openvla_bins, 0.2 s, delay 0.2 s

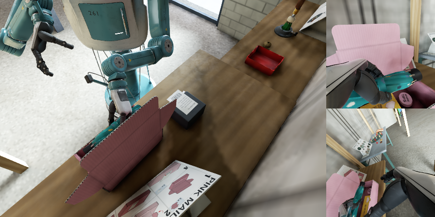R -353 -167 630, 75 66 1, -66 75 2, 96, tips 15 -12 123, 21 106 124, 4 106 125. L -163 72 647, -28 89 35, -70 -44 56, 39, tips 15 -16 125, 21 -71 125, 4 -70 125. Base. Camera 1516, -1 -53 -85

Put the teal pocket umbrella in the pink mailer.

128 128 128 128 128 128 255 128 128 128 128 128 128 128 128 128 128 128 128 128 128 128 66 128 128 128 129 127 129 128 128 128 128 128 128
